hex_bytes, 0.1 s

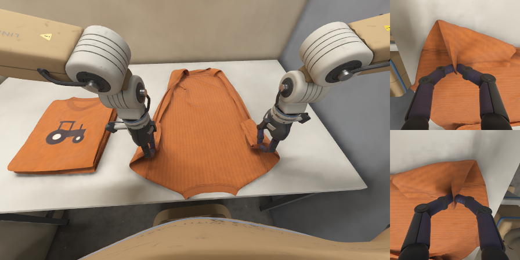R 222 430 246, 0 100 -1, 10 -1 -99, 0, tips 0 -9 144, 0 7 143. L -140 426 227, 0 100 0, -10 0 99, 0, tips 0 9 144, 0 -7 144. Base. Head -6 54. Camera 1288, 0 82 58, 100 0 0

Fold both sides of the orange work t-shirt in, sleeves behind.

800800800800800800FFF8008008008008008007EA80F7DB800800800FFF800800800800800800800800800800800
